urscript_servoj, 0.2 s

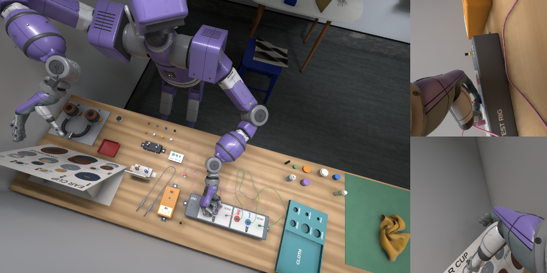R joints 4 133 32 135 -129 70 -13, 528 -230 388, 73 27 -63, 44 -89 12, 96, tips 15 -12 123, 21 106 124, 4 106 125, -13 107 122. L joints 44 55 -40 99 -19 -43 15, 586 391 54, 53 71 -46, -82 56 -7, 0, tips 13 -35 105, 18 -56 109, 7 -45 63, -10 -43 56. Torso joints 432. Base. Camera 615 303 961, -38 -6 -92, -27 96 5
servoj([0.0685, 2.3261, 0.5503, 2.3578, -2.2516, 1.2201, -0.2194]) # right
rq_move(0) # right
set_thumb([0.015, -0.012, 0.123]) # right
set_index([0.021, 0.106, 0.124]) # right
set_middle([0.004, 0.106, 0.125]) # right
set_ring([-0.013, 0.107, 0.122]) # right
servoj([0.7613, 0.9564, -0.6905, 1.7258, -0.3287, -0.7557, 0.2587]) # left
rq_move(255) # left
set_thumb([0.013, -0.035, 0.105]) # left
set_index([0.018, -0.056, 0.109]) # left
set_middle([0.007, -0.045, 0.063]) # left
set_ring([-0.010, -0.043, 0.056]) # left
set_torso([0.432])
set_base([0.000, 0.000, 0.0000])

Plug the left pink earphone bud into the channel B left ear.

servoj([0.0670, 2.3280, 0.5514, 2.3554, -2.2507, 1.2193, -0.2194]) # right
servoj([0.7626, 0.9551, -0.6933, 1.7223, -0.3266, -0.7545, 0.2555]) # left
set_thumb([0.019, -0.043, 0.101]) # left
set_index([0.020, -0.049, 0.103]) # left
set_middle([0.007, -0.044, 0.067]) # left
set_ring([-0.010, -0.042, 0.060]) # left
